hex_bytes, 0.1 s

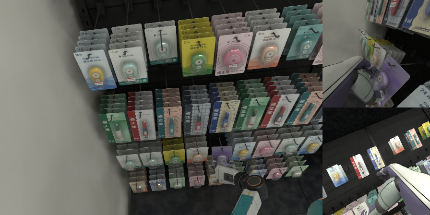R 468 285 385, -73 20 65, 57 -36 74, 93, tips 15 -10 122, 21 103 119, 4 105 123, -13 105 119, -28 101 98. L 167 1035 593, 7 57 82, 100 -2 -7, 41, tips 15 -19 122, 23 -76 123, 6 -74 123, -8 -29 64, -17 -31 56. Camera 1595, -7 74 67, 100 10 0

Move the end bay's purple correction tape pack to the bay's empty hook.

8008008008008008000008008008008008008008008008008008008008008008008137F883C82B87D800B7A800800800800800800800800800800800800800800800
